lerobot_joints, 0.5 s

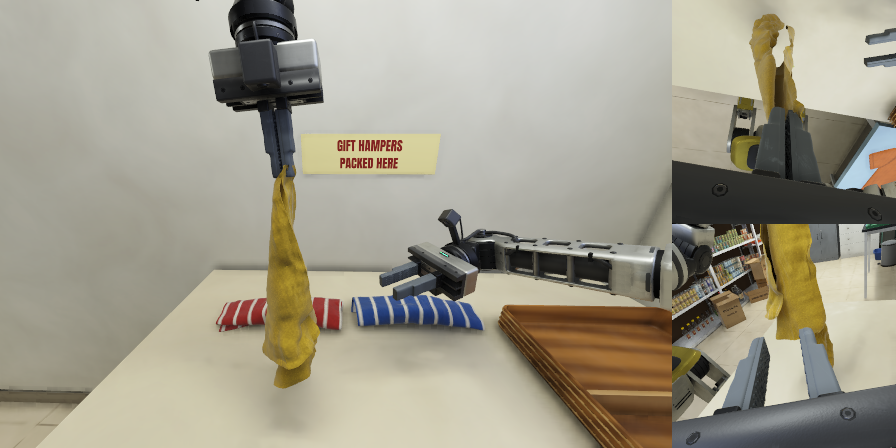R joints 101 44 -115 79 8 80 -104, 442 -94 227, -38 92 -10, 92 39 0, 27. L joints 147 8 -124 57 -23 108 -139, 412 64 418, -13 -9 -99, -1 -100 9, 2. Torso joints 333. Base. Head 0 20. Camera 133 0 447, 94 0 -34, 0 -100 0
{"right_j1.pos": 100.8, "right_j2.pos": 43.9, "right_j3.pos": -114.7, "right_j4.pos": 79.0, "right_j5.pos": 7.8, "right_j6.pos": 79.6, "right_j7.pos": -104.2, "right_grip.pos": 25, "left_j1.pos": 146.8, "left_j2.pos": 7.9, "left_j3.pos": -124.4, "left_j4.pos": 57.0, "left_j5.pos": -23.1, "left_j6.pos": 108.3, "left_j7.pos": -139.0, "left_grip.pos": 2, "t1.pos": 333.1, "forward.pos": 0.0, "left.pos": 0.0, "turn_left.pos": 0.0, "pan.pos": -0.1, "tilt.pos": 20.1}

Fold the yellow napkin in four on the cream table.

{"right_j1.pos": 98.8, "right_j2.pos": 32.6, "right_j3.pos": -114.9, "right_j4.pos": 70.6, "right_j5.pos": 6.8, "right_j6.pos": 89.3, "right_j7.pos": -106.2, "right_grip.pos": 23, "left_j1.pos": 148.6, "left_j2.pos": 10.3, "left_j3.pos": -121.3, "left_j4.pos": 64.5, "left_j5.pos": -27.0, "left_j6.pos": 104.2, "left_j7.pos": -146.2, "left_grip.pos": 0, "t1.pos": 332.8, "forward.pos": 0.0, "left.pos": 0.0, "turn_left.pos": 0.0, "pan.pos": -0.1, "tilt.pos": 20.1}
